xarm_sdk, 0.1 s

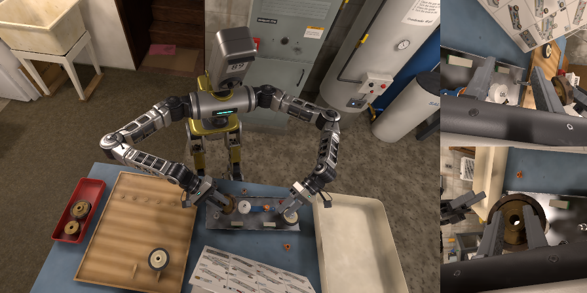R 511 -103 200, 52 71 -48, 19 -64 -75, 25. L 580 121 178, 36 -74 -56, -19 -65 74, 48. Base. Camera 776 -221 1014, -53 17 -83, 23 97 5
right.set_servo_cartesian([510.7, -103.0, 200.1, -122.5, -27.8, -19.8])
right.set_gripper_position(196)
left.set_servo_cartesian([580.3, 120.8, 178.2, 127.3, -22.3, 9.8])
left.set_gripper_position(370)
base.move(0.0, 0.0, 0.0)

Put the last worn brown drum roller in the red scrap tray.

right.set_servo_cartesian([522.2, -88.4, 209.7, -118.3, -21.7, -27.1])
right.set_gripper_position(127)
left.set_servo_cartesian([580.4, 109.1, 188.9, 118.4, -19.8, 13.1])
